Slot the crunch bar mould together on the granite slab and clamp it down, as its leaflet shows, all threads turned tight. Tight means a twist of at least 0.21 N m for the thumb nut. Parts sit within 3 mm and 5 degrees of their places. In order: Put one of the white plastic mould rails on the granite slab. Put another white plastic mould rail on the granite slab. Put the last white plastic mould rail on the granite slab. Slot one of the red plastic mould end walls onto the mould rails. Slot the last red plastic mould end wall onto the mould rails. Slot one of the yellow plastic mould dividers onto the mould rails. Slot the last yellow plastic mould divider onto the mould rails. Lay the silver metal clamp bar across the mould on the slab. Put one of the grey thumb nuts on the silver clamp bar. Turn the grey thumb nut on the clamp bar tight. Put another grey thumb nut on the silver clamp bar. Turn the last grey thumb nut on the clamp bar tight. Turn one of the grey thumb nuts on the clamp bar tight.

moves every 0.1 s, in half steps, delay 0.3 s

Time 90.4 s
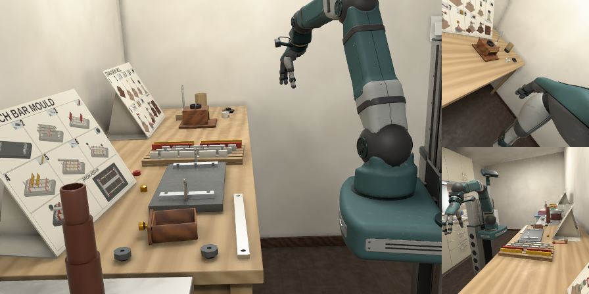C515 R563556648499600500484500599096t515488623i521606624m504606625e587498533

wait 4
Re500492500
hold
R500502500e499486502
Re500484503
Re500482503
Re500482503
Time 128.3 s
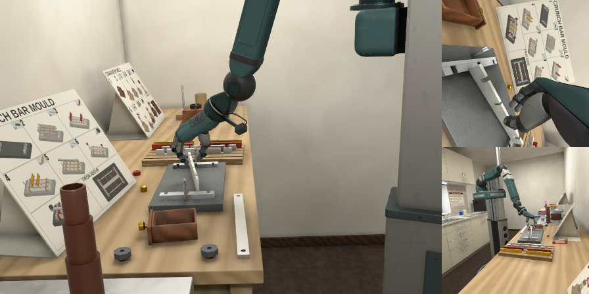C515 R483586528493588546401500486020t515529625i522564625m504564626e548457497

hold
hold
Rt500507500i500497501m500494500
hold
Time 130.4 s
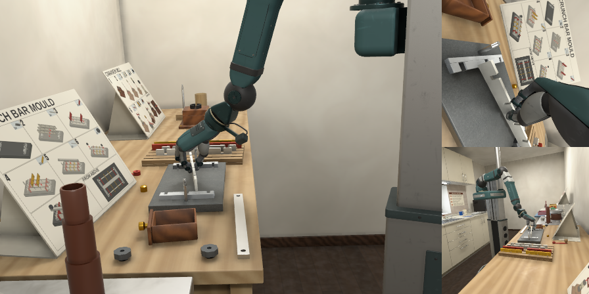C515 R483591528493588546401500486000t515540625i521555625m504555626e547462497

R501450498
R505442497
R519442490503498503500
R531446482506494505500
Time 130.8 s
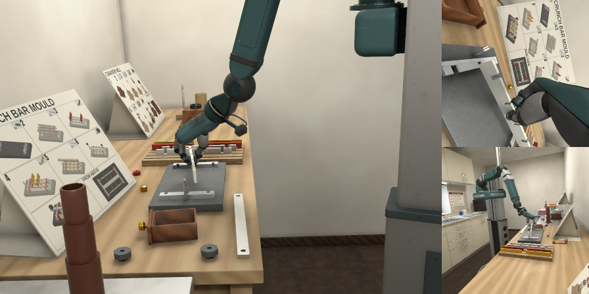C515 R483586528493588546401500486000t515540625i521555625m504555626e548457497

R533460481509494505500
R530476484507494504500
R518490492
hold
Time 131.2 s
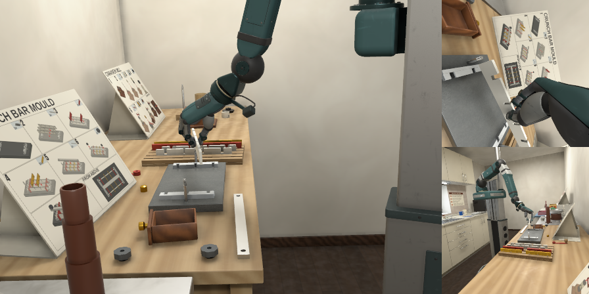C515 R488572525489586549401497483000t515540625i521555625m504555626e551445495

hold
hold
hold
B496500495
B484500482
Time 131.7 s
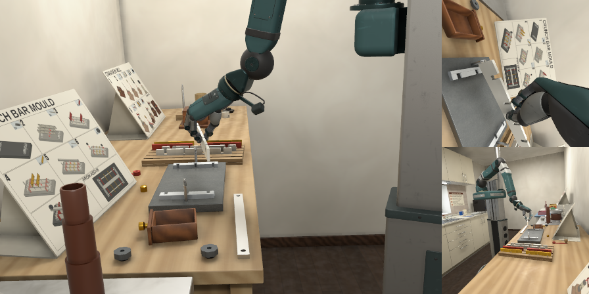C515 R491570524488585551402497481000t515540625i521555625m504555626e552441494

B468501465
R498498496 B456502452
R500498497 B450502447
R502500501 B452502449
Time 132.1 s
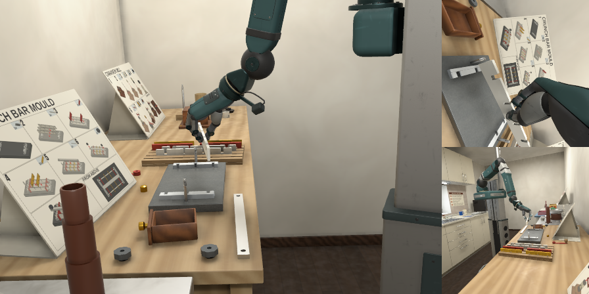C515 R492570525489585551401497485000t515540625i521555625m504555626e552441493

B462501457
B477501474
hold
R502500501
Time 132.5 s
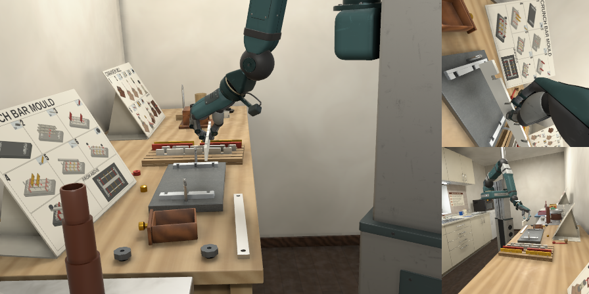C515 R495570525498585553400497501000t515540625i521555625m504555626e549441485

hold
hold
hold
hold
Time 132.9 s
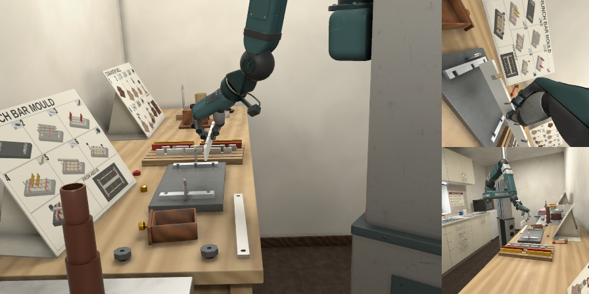C515 R495570526499585552400497503000t515540625i521555625m504555626e548441483

hold
R500514500501498498500
R497532500
R497550500503498500500
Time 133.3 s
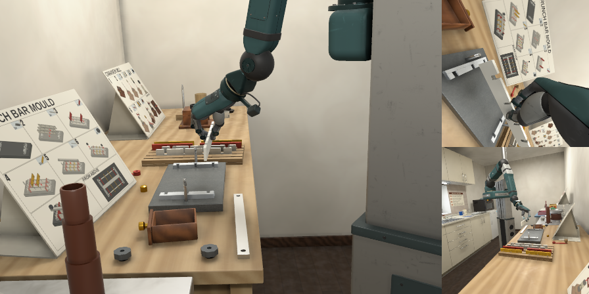C515 R495570526499585552400497503000t515540625i521555625m504555626e548441483

R497560500503496500500
R498556499
R500546497
R501530498500500500500
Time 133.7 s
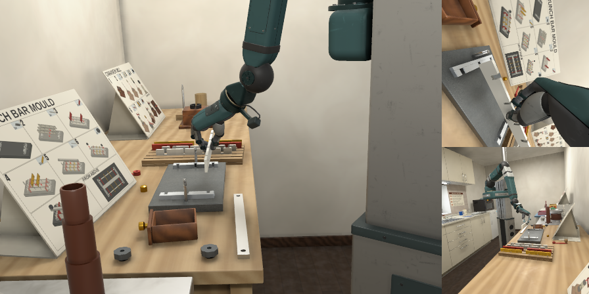C515 R495577526499585553400498502000t515540625i521555625m504555626e547447484

R501516498
R500506500
hold
hold
